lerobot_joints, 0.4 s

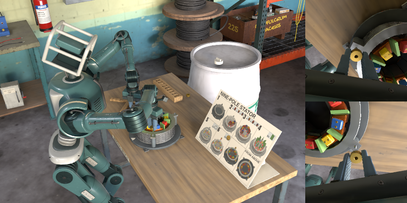R joints 110 35 -104 115 -77 81 -144, 389 -109 142, 1 0 -100, 65 -76 1, 24. L joints 119 33 -115 131 104 -69 152, 311 103 117, 0 0 -100, 88 -47 0, 24. Torso joints 382. Base. Camera 279 -1450 1130, 7 85 -53, 99 -12 -5
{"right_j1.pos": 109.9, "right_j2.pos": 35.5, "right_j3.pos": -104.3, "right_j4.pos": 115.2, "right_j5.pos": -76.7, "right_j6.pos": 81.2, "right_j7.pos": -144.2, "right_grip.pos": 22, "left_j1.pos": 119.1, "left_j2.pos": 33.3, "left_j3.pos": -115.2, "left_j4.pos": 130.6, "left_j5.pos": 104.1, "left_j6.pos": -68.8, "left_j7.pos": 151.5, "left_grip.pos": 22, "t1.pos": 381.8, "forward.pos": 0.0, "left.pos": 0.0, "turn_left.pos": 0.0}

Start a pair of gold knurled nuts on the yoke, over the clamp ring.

{"right_j1.pos": 109.9, "right_j2.pos": 35.4, "right_j3.pos": -104.3, "right_j4.pos": 115.2, "right_j5.pos": -76.7, "right_j6.pos": 81.2, "right_j7.pos": -144.2, "right_grip.pos": 0, "left_j1.pos": 118.6, "left_j2.pos": 32.6, "left_j3.pos": -117.2, "left_j4.pos": 130.7, "left_j5.pos": 102.4, "left_j6.pos": -66.9, "left_j7.pos": 152.0, "left_grip.pos": 0, "t1.pos": 381.9, "forward.pos": 0.0, "left.pos": 0.0, "turn_left.pos": 0.0}
